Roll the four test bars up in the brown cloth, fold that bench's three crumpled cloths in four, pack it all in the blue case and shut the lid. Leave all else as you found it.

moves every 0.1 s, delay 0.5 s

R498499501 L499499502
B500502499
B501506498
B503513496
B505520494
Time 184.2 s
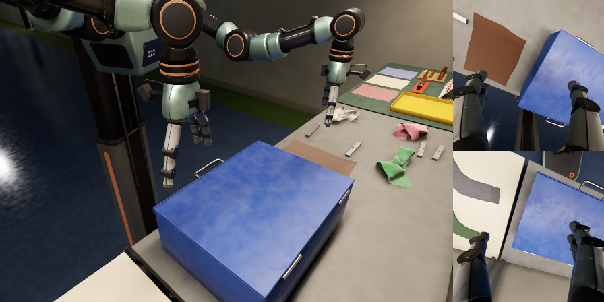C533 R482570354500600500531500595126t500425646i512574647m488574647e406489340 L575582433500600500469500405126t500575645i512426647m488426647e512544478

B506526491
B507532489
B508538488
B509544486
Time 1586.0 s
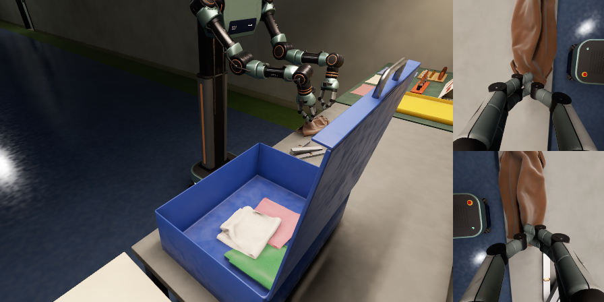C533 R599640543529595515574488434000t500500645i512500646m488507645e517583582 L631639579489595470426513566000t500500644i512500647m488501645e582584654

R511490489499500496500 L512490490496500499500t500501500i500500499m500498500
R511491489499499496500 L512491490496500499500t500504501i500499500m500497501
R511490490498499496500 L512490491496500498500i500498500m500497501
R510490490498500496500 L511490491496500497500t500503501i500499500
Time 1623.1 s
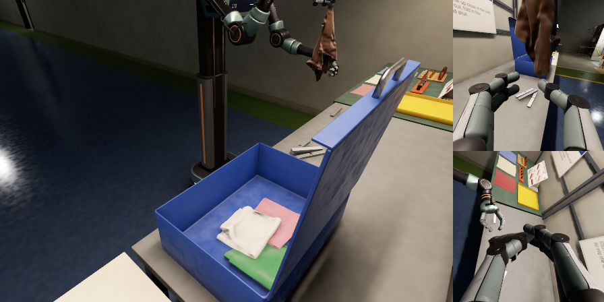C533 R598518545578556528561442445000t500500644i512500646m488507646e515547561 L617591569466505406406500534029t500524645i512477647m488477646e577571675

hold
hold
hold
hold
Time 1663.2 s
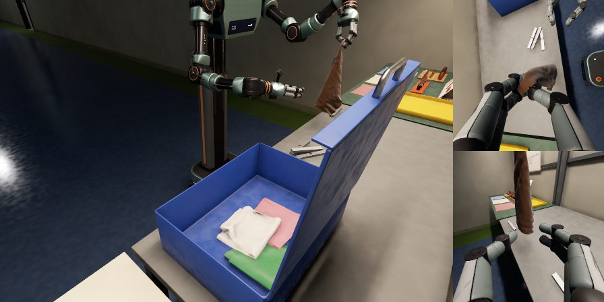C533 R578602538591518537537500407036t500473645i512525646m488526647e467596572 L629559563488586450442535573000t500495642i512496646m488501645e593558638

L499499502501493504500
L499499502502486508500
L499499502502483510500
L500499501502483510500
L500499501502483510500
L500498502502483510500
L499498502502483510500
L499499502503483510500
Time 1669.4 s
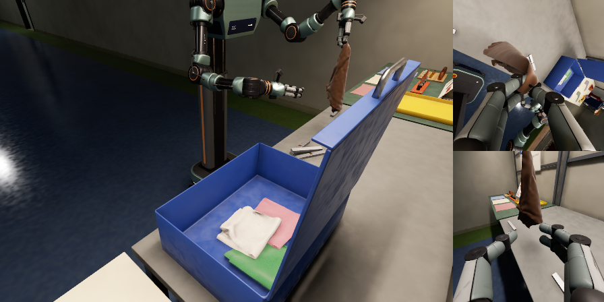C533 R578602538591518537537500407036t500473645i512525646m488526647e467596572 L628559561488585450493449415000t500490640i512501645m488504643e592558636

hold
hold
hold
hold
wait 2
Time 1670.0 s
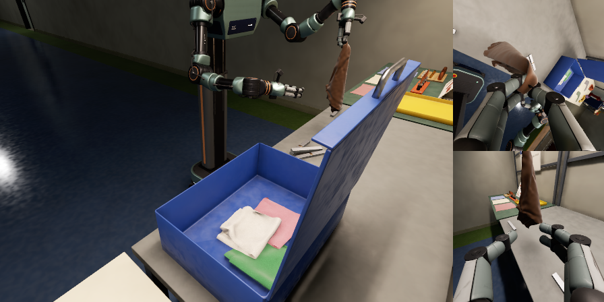C533 R578602538591518537537500407036t500473645i512525646m488526647e467596572 L628559561488585450493449415000t500490640i512501644m488504643e592558636

hold
hold
hold
hold
hold
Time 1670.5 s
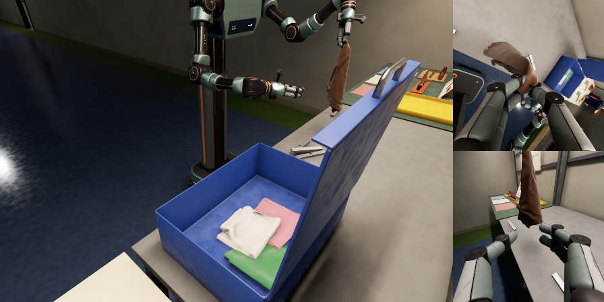C533 R578602538591518537537500407036t500473645i512525646m488526647e467596572 L628559561488585450493449415000t500490640i512501645m488504643e592558636

hold
hold
hold
hold
hold
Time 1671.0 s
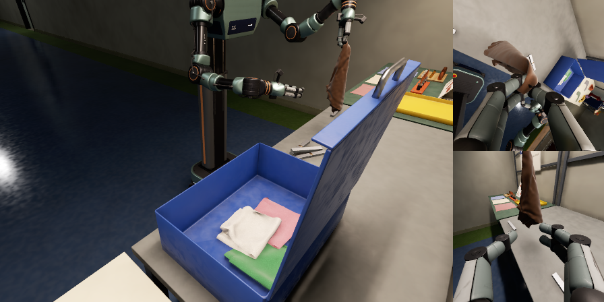C533 R578602538591518537537500407036t500473645i512525646m488526647e467596572 L628559561488585450493449415000t500490640i512501645m488504643e592558636

hold
hold
hold
hold
hold
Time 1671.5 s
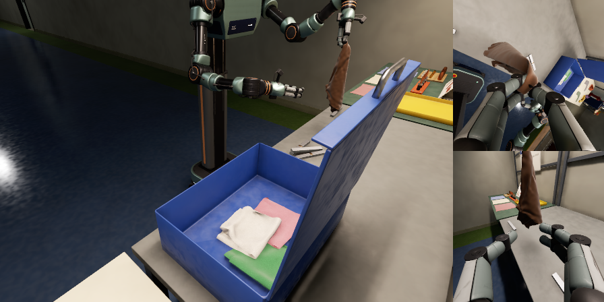C533 R578602538591518537537500407036t500473645i512525646m488526647e467596572 L628559561488585450493449415000t500490640i512501645m488504643e592558636

hold
hold
hold
hold
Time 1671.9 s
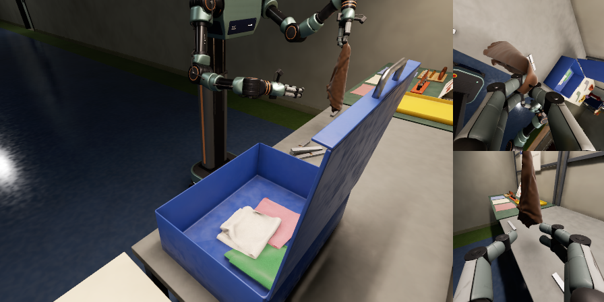C533 R578602538591518537537500407036t500473645i512525646m488526647e467596572 L628559561488585450493449415000t500490640i512501645m488504643e592558636

hold
hold
hold
hold
hold
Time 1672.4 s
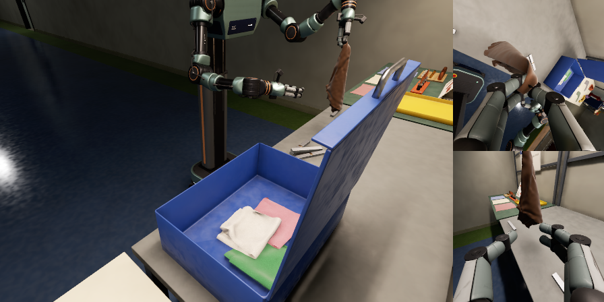C533 R578602538591518537537500407036t500473645i512525646m488526647e467596572 L628559561488585450493449415000t500490640i512501645m488504643e592558636

hold
hold
hold
hold
R505500507500501499500 L500499503500497501500
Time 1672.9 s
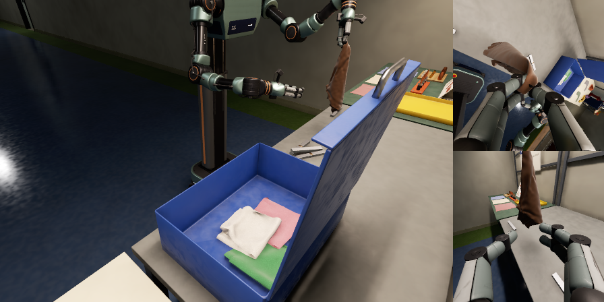C533 R578602538591518537537500407036t500473645i512525646m488526647e467596572 L628559561488585450493449415000t500490640i512501645m488504643e592558636

R511501513500502499500 L501500503501493502500
R514502517500503499500 L502501503501492502500
R514502517500504499500 L502501503500492502500
R513502516500504500500 L501500503500492503500
R512501515500503500500 L501500503500492503500
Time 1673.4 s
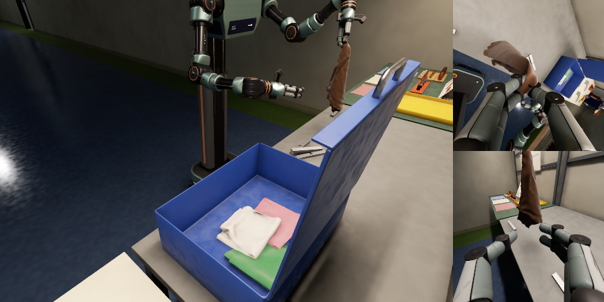C533 R578602538591518536537500407036t500473645i512525646m488526647e468596573 L628559561488585450493449414000t500490640i512501645m488504643e592558636

R513501515500503499500 L501500502500493502500
R513502515500503499500 L501501502500493502500
R513502515500503499500 L501500502500492503500
R513502516500503500500 L501500503500492503500
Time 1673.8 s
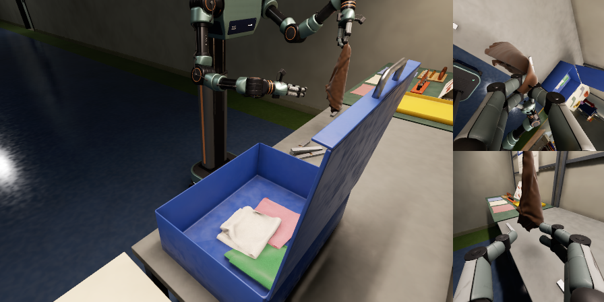C533 R584604544593516532533500405036t500473645i512525646m488526647e471599581 L629560561491586449505449414000t500490640i512501644m488504643e591559637

R513502516500503500500 L501501503500492502500
R513501515500504499500 L501501502501492502500
R513502515500504499500 L501500502501492503500
R513502515500503500500 L501500502500492502500
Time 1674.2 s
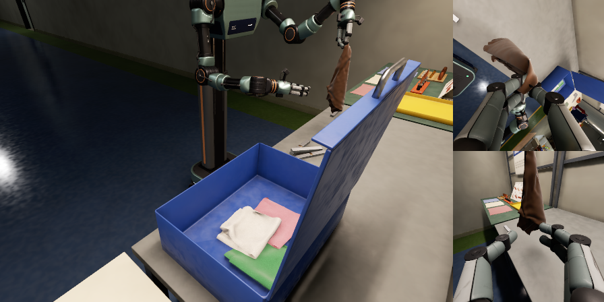C533 R590605550595515528528499404036t500473645i512525646m488526647e476601588 L629560562493585448516450415000t500490640i512501645m488504643e590560637

R513502515500503500500 L501501502500492502500
R512501515500503499500 L500500502500493502500
R507500510 L500499502500496502500
hold
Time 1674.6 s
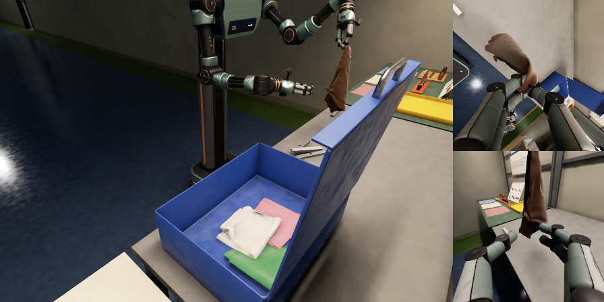C533 R595606556596514523523499403036t500473645i512525646m488526647e480602597 L630561562496586449528451417000t500490640i512501644m488504643e590561637

hold
hold
hold
hold
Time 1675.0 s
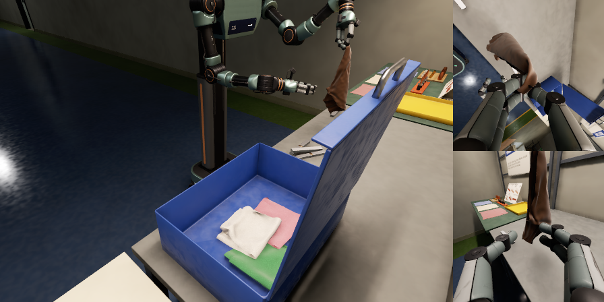C533 R601607562597513519519500402036t500473645i512525646m488526647e484602604 L631561563499586448537453420000t500490640i512501644m488504643e589562637

hold
hold
hold
hold
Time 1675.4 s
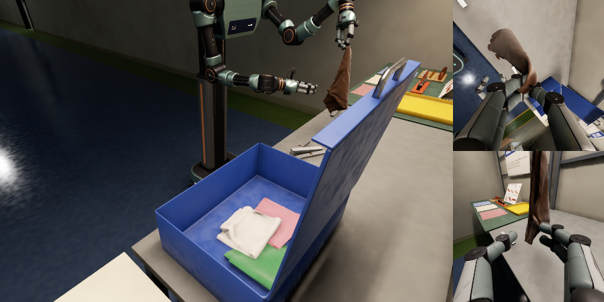C533 R601607562597514519519500402036t500473645i512525646m488526647e484602604 L631561563498586448538453420000t500490640i512501644m488504643e589562637

hold
hold
hold
hold
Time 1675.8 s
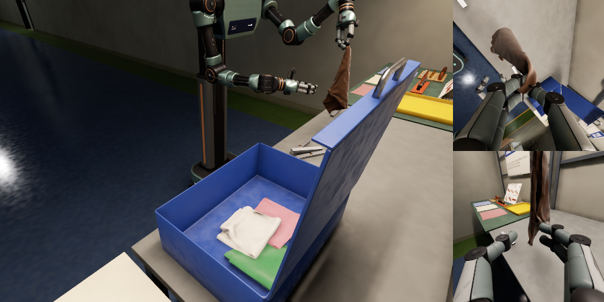C533 R601607562597514519519500402036t500473645i512525646m488526647e484602604 L631561563498586448538453420000t500490640i512501644m488504643e589562637

hold
hold
hold
hold
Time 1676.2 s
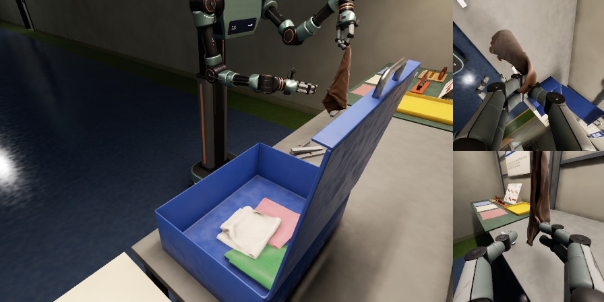C533 R601607562597514519519500402036t500473645i512525646m488526647e484602604 L631561563498586448538453420000t500490640i512501644m488504643e589562637

hold
hold
hold
R500500501t500499500i500502500m500501500
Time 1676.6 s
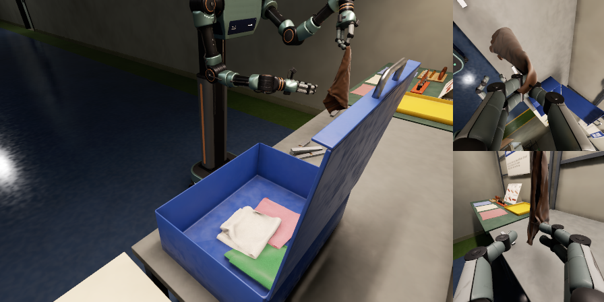C533 R601607562597514519519500402036t500473645i512525646m488526647e484602604 L631561563498586448538453420000t500490640i512501644m488504643e589562637

R505502499501499498500t500495500i500506500m500505500
R511504498501497496500
R514505496501496495500
R514505496501496495500
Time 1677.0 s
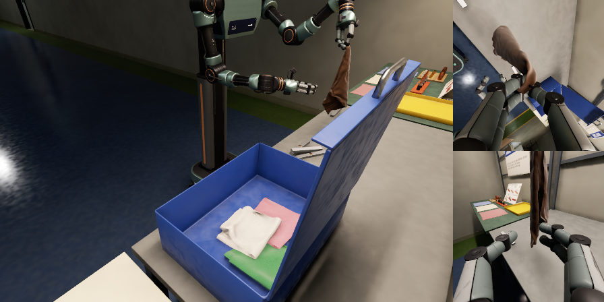C533 R601607562597514519519500402036t500473645i512525646m488526647e484602604 L631561563498586448538453420000t500490640i512501644m488504643e589562637

R513505496502496495500
R513505497502496495500
R513504497501497494500
R513504497501497495500
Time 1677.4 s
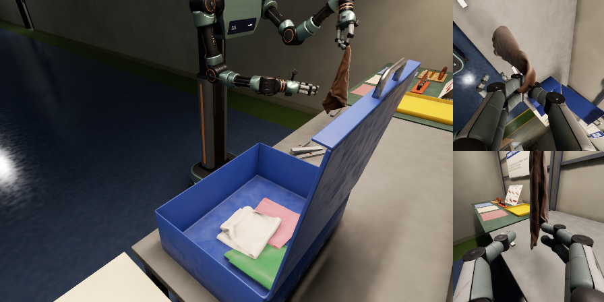C533 R604608561597510522522500402044t500469645i512530646m488530647e488601600 L631561563499586448538453420000t500490640i512501644m488504643e589562637

R512503499501497496500
R512502501
R510501503500499499500
R509499504
